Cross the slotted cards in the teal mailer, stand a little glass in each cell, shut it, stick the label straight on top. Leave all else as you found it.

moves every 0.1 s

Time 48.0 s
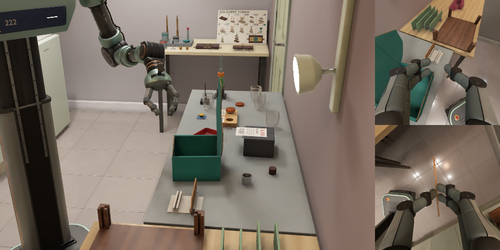C524 R355637418512598487439497421000t500491644i512505646m488506646e318577499 L482620559520562424403500475026t500522645i512479647m488479647e427599669

R500498502 B501521518
B502532527
R504495505499500501500 B502541535
B503550543
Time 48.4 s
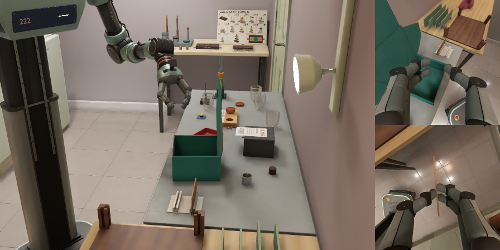C524 R379637426513598488445497416000t500491644i512505646m488506646e336578505 L495620576526562426406500467026t500522645i512479647m488479647e433599683

B503556549
B502561554
B502565557
R498498502 B502568559
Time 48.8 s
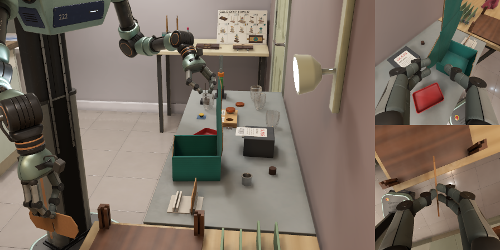C524 R429637450515598490459497409000t500491644i512505646m488506646e373577521 L519620617537562431412500452026t500522645i512479647m488479647e440599712

R500497504 B502566557
B502563556
B502561554
B502554547
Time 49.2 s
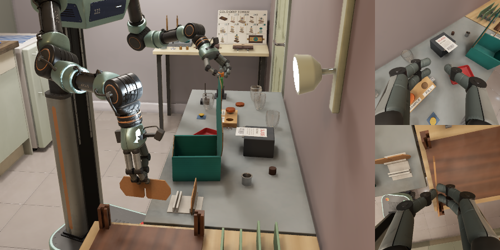C524 R477636485516598492476496403000t500491644i512505646m488506646e409578544 L537620665548562438421500438026t500522645i512479647m488479647e443599744

B502547542
B502539535
Rt500521488m500481490 B501528525
B501519517
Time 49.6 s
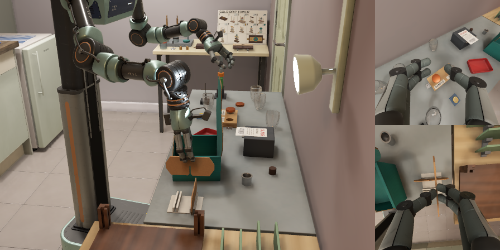C524 R503636511516598494486496401000t500491644i512505646m488506646e429578562 L544620696555562443428500430026t500522645i512479647m488479647e441599764

hold
hold
hold
hold
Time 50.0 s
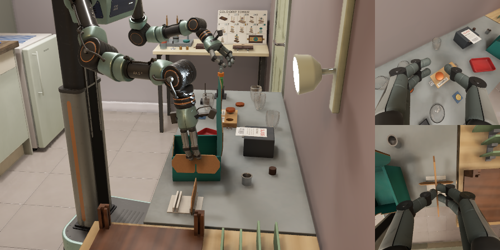C524 R505636513517598495487497401000t500491644i512505646m488505646e432577564 L543620698556562445429500429026t500522645i512479647m488479647e441599766

hold
hold
hold
hold
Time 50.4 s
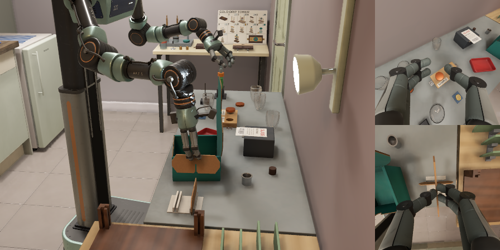C524 R505636513517598495487497401000t500491644i512505646m488505646e432577564 L544620699556562445429500429026t500522645i512479647m488479647e441599766

hold
hold
R498509501499501500500
R496519502498501500500
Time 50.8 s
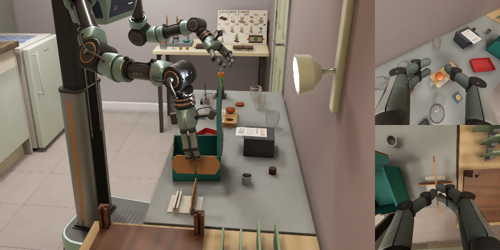C524 R505638513517598494487496401000t500491644i512505646m488505646e432578565 L544620698556562445429500429026t500522645i512479647m488479647e441599766

R495526503497501500500
R496527502497502500500
R497524502498501500500
R498518501
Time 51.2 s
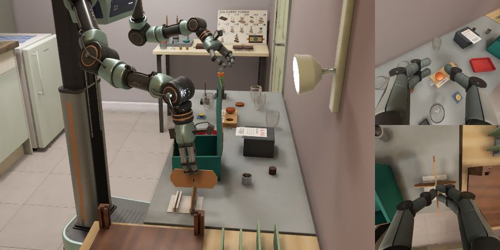C524 R504649513516598490485493401000t500491644i512505646m488505646e432581568 L544620699556562445429500429026t500522645i512479647m488479647e441599766

R499513500
R499510501
R499509501
R499509501
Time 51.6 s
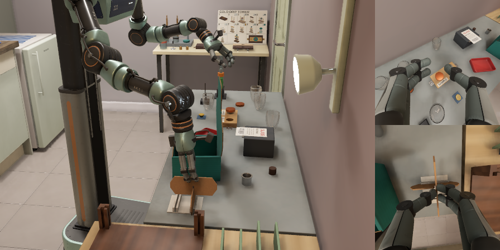C524 R503655513516598490485493401000t500491644i512505646m488505646e434581569 L544620699556562445429500429026t500522645i512479647m488479647e441599766

R500509500
R499509501
R499509501
R499508501
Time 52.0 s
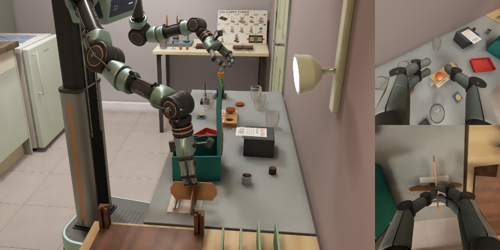C524 R504659513516598490485493401000t500491644i512505646m488505646e436581569 L544620699556562445429500429026t500522645i512479647m488479647e441599766

R499504501
hold
hold
hold
R499495501
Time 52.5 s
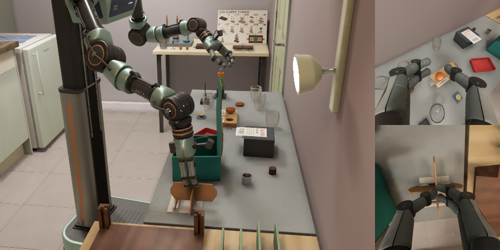C524 R504660513517598490485492401000t500492644i512505646m488505646e436580570 L544620699556562445429500429026t500522645i512479647m488479647e441599766

R499486501
R499476500
R498471502
R498463508500499500500
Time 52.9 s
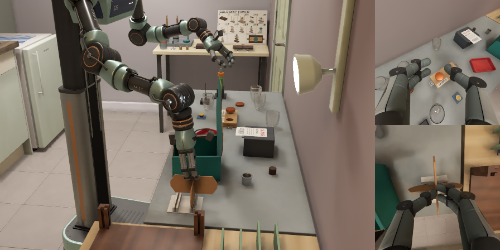C524 R504652513516598490485492401000t500492644i512505646m488505646e432581568 L544620698556562445429500429026t500522645i512479647m488479647e441599766

R498458518500497501500
R497457532500495501500
R496461545500494501500
R495472555500494501500
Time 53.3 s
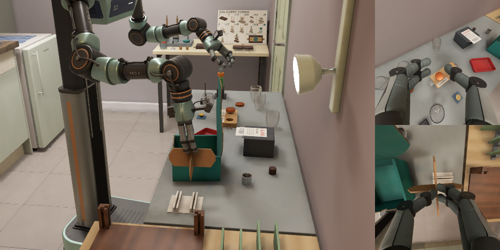C524 R503634526516598490492492401000t500492644i512505646m488505646e422584568 L544620698556562445429500429026t500522645i512479647m488479647e441599766

R495483561500495500500
R498494564501496499500
R501500563501498499500
R505503558501499499500
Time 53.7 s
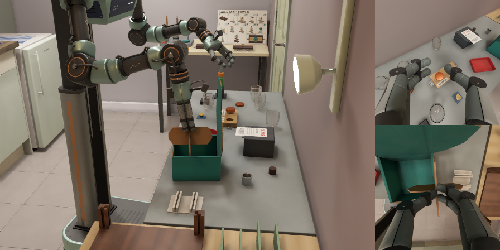C524 R502630552517598491497491400000t500492644i512505646m488505646e417593578 L544620699556562445429500429026t500522645i512479647m488479647e441599766

R508504550501500498500
R507503536
R504502524
R502501511500500499500
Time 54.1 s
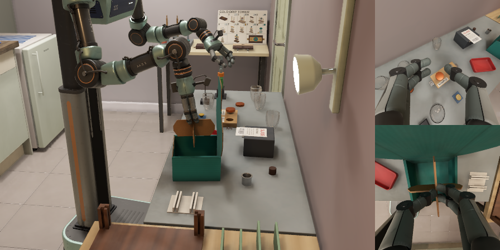C524 R505632569519598492497492400000t500492644i512505646m488505646e420600592 L544620699556562445429500429026t500522645i512479647m488479647e441599766

R500500503
hold
R499499500501500500500
hold
